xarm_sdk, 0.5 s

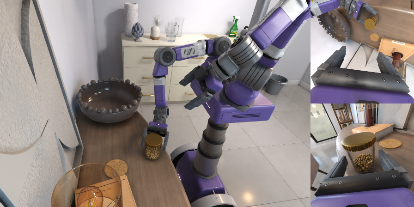R 435 189 49, 35 92 -17, 93 -36 0, 94. L 354 278 383, 52 -33 -79, 5 93 -36, 94. Camera 587 826 725, -18 -81 -56, -98 17 7
right.set_servo_cartesian([435.2, 188.6, 49.1, -179.7, -80.1, 68.8])
right.set_gripper_position(850)
left.set_servo_cartesian([354.3, 278.3, 383.4, -155.6, 30.0, -170.0])
left.set_gripper_position(850)

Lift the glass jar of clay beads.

right.set_servo_cartesian([445.2, 214.2, 49.0, -180.1, -80.0, 69.1])
left.set_servo_cartesian([354.2, 278.3, 383.4, -155.5, 30.0, -170.0])
